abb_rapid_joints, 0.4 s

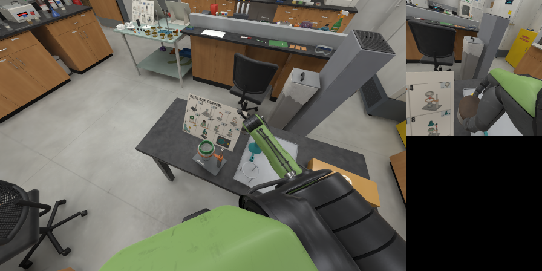R joints 0 36 103 -82 94, 479 -441 256, 33 5 -94, 17 -99 1, 33, tips 15 13 124, 16 77 126, 6 45 63, -10 42 57. Torso joints 894. Base. Camera 117 -26 877, 53 -20 -83, -35 -94 0
MoveAbsJ [0.1,36.5,103.4,-82.1,94.1], vmax, fine, tool0;
g_MoveTo 33.1;
Set_thumb [15.2,12.7,124.3];
Set_index [15.6,76.8,125.6];
Set_middle [6.0,44.7,63.0];
Set_ring [-9.9,42.4,56.5];
Set_torso [893.7];
Set_base [0.0,0.0,0.0];

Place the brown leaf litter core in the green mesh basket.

MoveAbsJ [-2.3,29.4,111.5,-78.7,78.7], vmax, fine, tool0;
g_MoveTo 17.7;
Set_thumb [16.1,27.8,122.4];
Set_index [17.0,61.5,123.2];
Set_middle [6.0,44.7,62.9];
Set_ring [-9.9,42.5,56.4];
Set_base [0.1,0.0,0.0];
